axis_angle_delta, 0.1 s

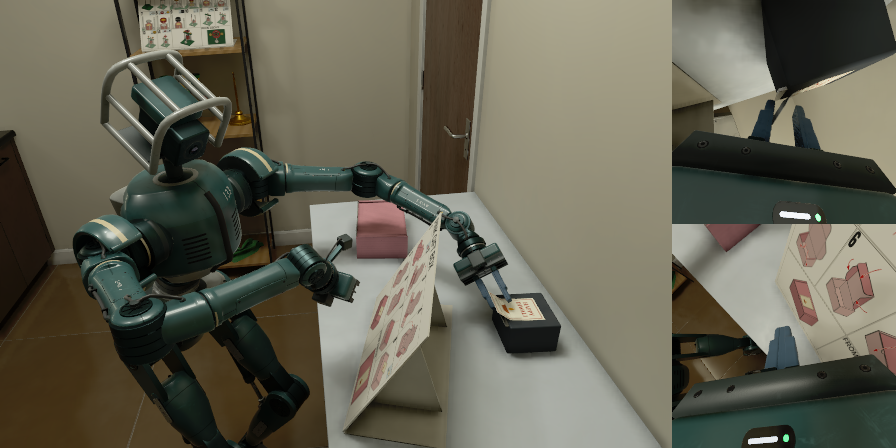R 442 53 139, -2 64 -77, 100 3 0, 0. L 726 248 97, 69 -58 -44, 72 48 50, 26. Base. Camera 938 -705 826, -49 72 -49, 84 53 -5

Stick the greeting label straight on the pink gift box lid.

right position: 0.0 0.0 0.0; rotation: 0.03 0.75 -0.66 0.1
left position: 0.1 0.1 0.7; rotation: -0.07 -0.29 -0.95 0.1; gripper: 1.5
base: 0.0 0.0 0.0
